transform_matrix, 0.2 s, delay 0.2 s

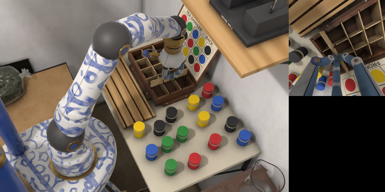R 532 16 950, 0 1 -100, 97 23 0, 0, tips 0 -7 145, 8 5 147, -5 2 146. Base. Camera -131 -556 2054, 39 42 -82, 74 -67 1
matrix: -0.229 0.973 0.000 0.532 0.973 0.229 0.005 0.016 0.005 0.001 -1.000 0.950; gripper: 0.000; thumb: 0.000 -0.007 0.145; index: 0.008 0.005 0.147; middle: -0.005 0.002 0.146
base: 0.000 0.000 0.000

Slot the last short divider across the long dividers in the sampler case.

matrix: -0.222 0.975 0.003 0.536 0.975 0.222 0.000 0.015 -0.001 0.003 -1.000 0.944; gripper: 0.025; thumb: 0.000 0.014 0.131; index: -0.021 -0.012 0.122; middle: 0.021 -0.012 0.123
